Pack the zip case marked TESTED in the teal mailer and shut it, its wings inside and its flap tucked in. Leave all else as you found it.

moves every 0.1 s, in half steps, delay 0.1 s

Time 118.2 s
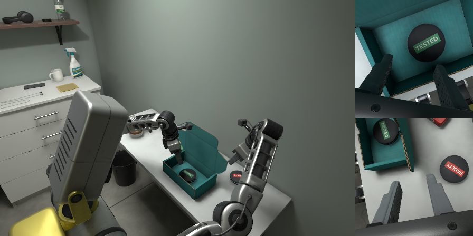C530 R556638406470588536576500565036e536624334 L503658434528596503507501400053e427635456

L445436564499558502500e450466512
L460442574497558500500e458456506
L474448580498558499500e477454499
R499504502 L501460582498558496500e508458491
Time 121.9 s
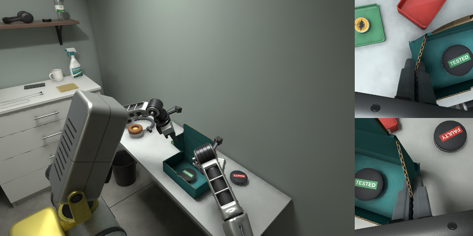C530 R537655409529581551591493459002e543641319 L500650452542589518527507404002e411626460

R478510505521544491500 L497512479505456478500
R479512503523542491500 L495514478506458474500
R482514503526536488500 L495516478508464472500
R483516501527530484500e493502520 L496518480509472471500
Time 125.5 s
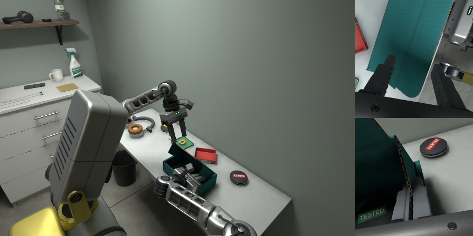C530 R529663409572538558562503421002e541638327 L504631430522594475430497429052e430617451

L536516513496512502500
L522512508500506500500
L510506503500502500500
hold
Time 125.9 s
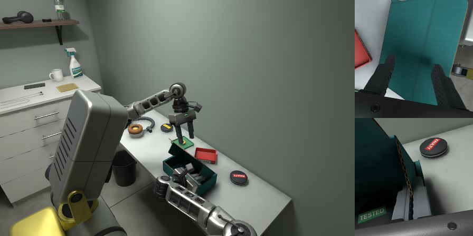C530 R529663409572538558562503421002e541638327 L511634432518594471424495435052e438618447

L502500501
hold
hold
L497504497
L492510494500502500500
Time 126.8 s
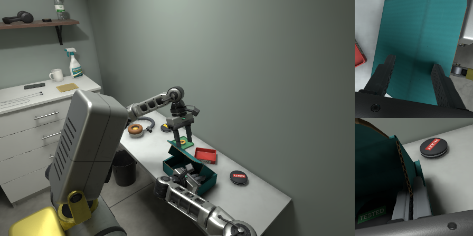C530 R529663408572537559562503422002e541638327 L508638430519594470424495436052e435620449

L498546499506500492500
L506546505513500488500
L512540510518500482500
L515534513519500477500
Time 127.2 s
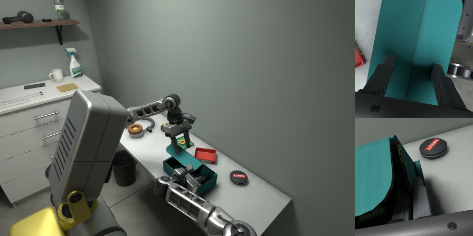C530 R529664409572537558562503421002e541638327 L508646429525594476424504436053e431625453

L512524510514500483500e478506510
L508518506508500491473
hold
L505506504503500497500
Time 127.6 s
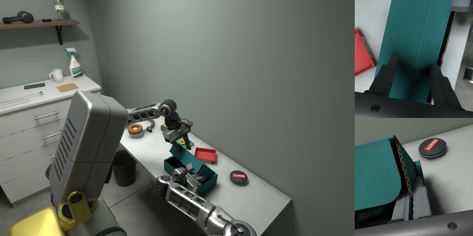C530 R529663408573538557561502421002e541638327 L510650431535592484425517437032e426627455

R497500500 L502504501503500500496
hold
hold
R497500500502498501522
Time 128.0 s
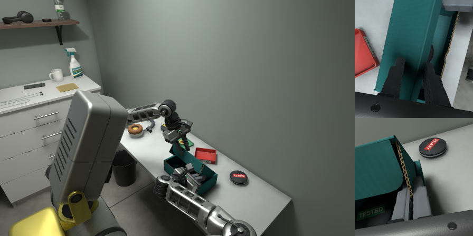C530 R529663409573538557561502421002e541638327 L510650431535592485425519437026e426627455

L500504500499500502503
hold
hold
L501502498500500500497
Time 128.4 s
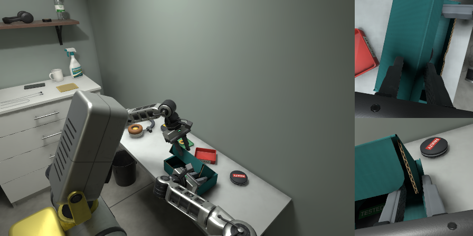C530 R528663409572538558562503422024e541638327 L510650431535592485425518437030e426627455

hold
L500502500
R495500493e500494500 L500502500500500500496
R485500484e497480503 L500502500500500500509
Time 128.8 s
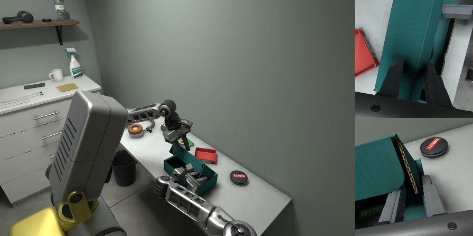C530 R528663408572538558562503422024e541638327 L510650431536592485425519437028e426627455

R471498472e495464506
R466498463497498500500e495466503
R480496456492494503500
R502496452485490508500
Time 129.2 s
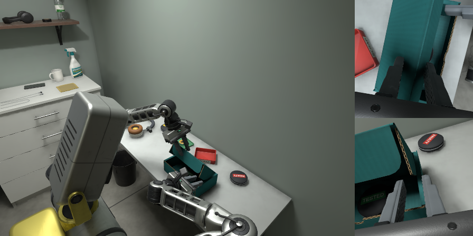C530 R522663402571539559563502422024e540632327 L510650431536592485425519437029e426627455

R526492451476482513500 L500506500503500497500
R543486450470474517500 L497508497506500492500
R552480458467466520500 L492516494512500486500
R554474467466462521500 L489522491517500480500
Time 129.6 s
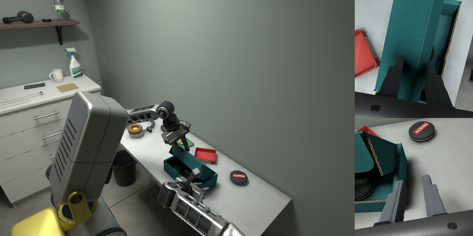C530 R529661391557557560574496433024e544629307 L509651430539591488426524437029e424628456

R555468473465460523500 L488528490521500476500
R553468475465460523540 L488530490522500474500
R549470476469462521540 L488532492522500474500
R542474478473466519540 L488532492521500476500
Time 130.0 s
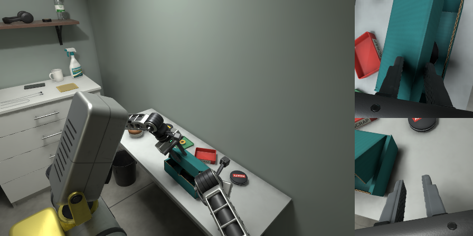C530 R541654385528579555591496459039e542626287 L506656428556583502432547443029e416631459

R526482485481476513540 L491530492517500480500
R512490492490486505540 L491526492509500489500
R505498497496494502540 L491520492492500509500
R501500498497498500516 L491514492478500529505
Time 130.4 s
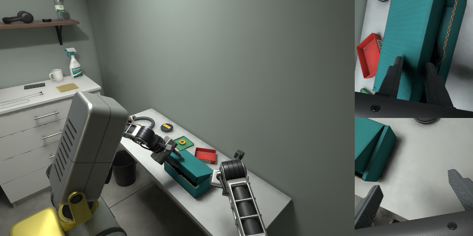C530 R546650382513586549597500474104e542625287 L504662426565576510439559448030e410635461

L491506492468500541500
L489502491462502544509
L489504488465502541500
L489504488470500535510
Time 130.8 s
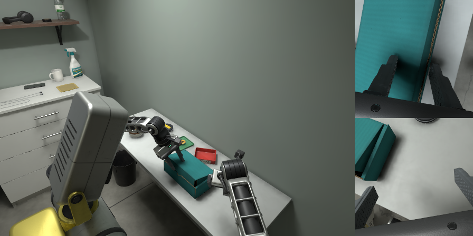C530 R546650382513587548597500474110e542625287 L502663425540591489426525438046e416634459

L491514492481500523500
L494520495490500512500
L495526496
L497526497e496504502
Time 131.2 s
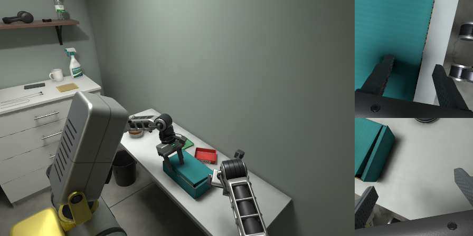C530 R546650382513587548597500474110e542625287 L500665423526594477424505436056e421635458

L498524499
L500520500
L500516500
hold
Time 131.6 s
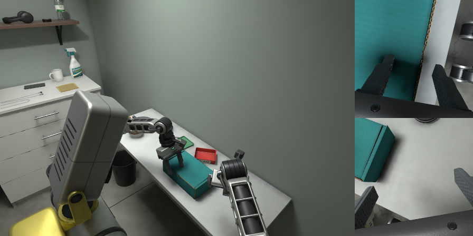C530 R546650382513587548597500474110e542625287 L500669423527594477424506436056e420636459

R502502501
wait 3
L498500499
L497488500
L491464511499496502500
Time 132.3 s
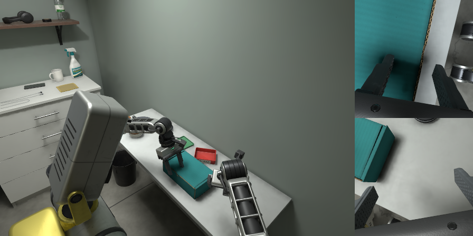C530 R546650382513587548597500474110e542625287 L500669423526594477424506436056e420636459

L479444524500492500540
L461438546498486499540
L445436564497480500540
L436436574497478500524
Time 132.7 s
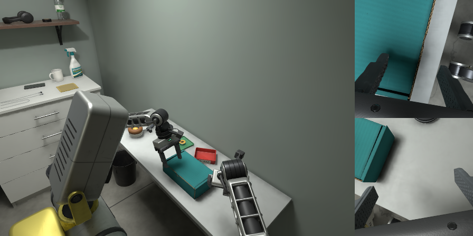C530 R546650382513587548597500474110e542625287 L495659428528594478428505431085e415632459

L436438574500478500500
L444450563500480500500
L457462547499484502500
R500500500 L475478529499490502500
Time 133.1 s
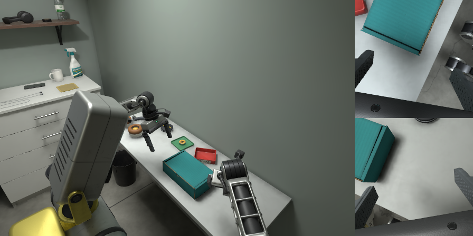C530 R546650382513587548597500474110e542625287 L482646443531593482440505420109e402628461

L492492512
hold
L500500500
hold
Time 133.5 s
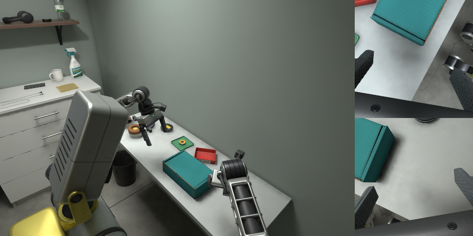C530 R546650382513587548597500474110e542625287 L479643447531593483443504418109e399628461

hold
hold
hold
hold
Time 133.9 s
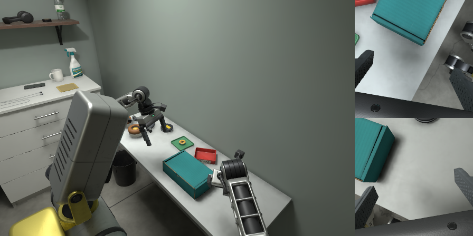C530 R546650382513587548597500474110e542625287 L479643447531593483443504418109e399628461

hold
hold
hold
hold
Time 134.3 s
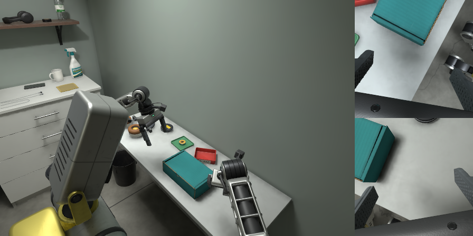C530 R546650382513587548597500474110e542625287 L479643447531593483443504418109e399628461

done
